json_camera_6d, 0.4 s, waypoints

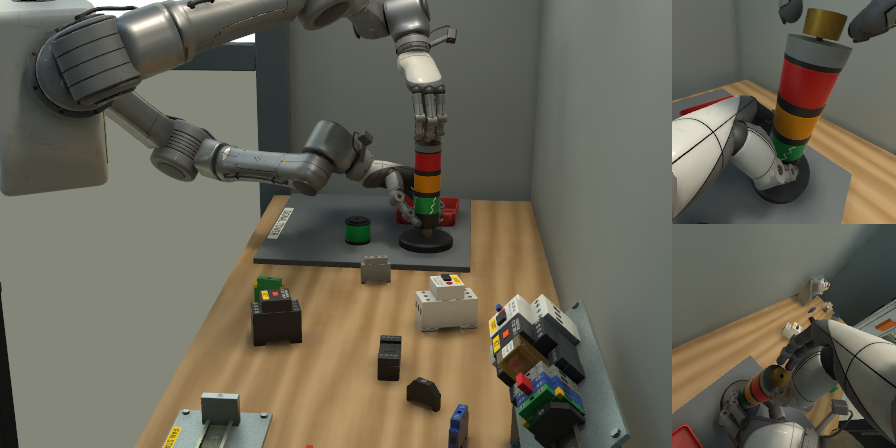R 172 -170 1837, 1 95 32, 17 32 -93, 35, tips 14 25 134, 25 76 135, 6 76 135, -11 77 132. L 171 -13 1888, 50 83 -24, -70 23 -67, 41, tips 14 -23 134, 25 -79 135, 7 -81 135, -11 -74 131. Base. Camera 656, -1 -95 -32
{"right": {"position": [0.172, -0.170, 1.837], "rotation": [0.985, -0.065, 0.158, 0.170, 0.318, -0.933], "gripper": 0.035, "thumb": [0.014, 0.025, 0.134], "index": [0.025, 0.076, 0.135], "middle": [0.006, 0.076, 0.135], "ring": [-0.011, 0.077, 0.132]}, "left": {"position": [0.171, -0.013, 1.888], "rotation": [0.505, -0.504, -0.701, -0.703, 0.230, -0.673], "gripper": 0.041, "thumb": [0.014, -0.023, 0.134], "index": [0.025, -0.079, 0.135], "middle": [0.007, -0.081, 0.135], "ring": [-0.011, -0.074, 0.131]}, "base": [0.000, 0.000, 0.000]}

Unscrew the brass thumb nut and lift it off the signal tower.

{"right": {"position": [0.172, -0.170, 1.838], "rotation": [0.986, -0.064, 0.156, 0.169, 0.318, -0.933], "gripper": 0.030, "thumb": [0.015, 0.028, 0.134], "index": [0.025, 0.073, 0.135], "middle": [0.006, 0.073, 0.135], "ring": [-0.011, 0.073, 0.132]}, "left": {"position": [0.171, -0.007, 1.891], "rotation": [0.509, -0.500, -0.700, -0.702, 0.230, -0.674], "gripper": 0.026, "thumb": [0.019, -0.062, 0.120], "index": [0.022, -0.052, 0.127], "middle": [0.007, -0.066, 0.131], "ring": [-0.011, -0.074, 0.131]}, "base": [0.000, 0.000, 0.000]}
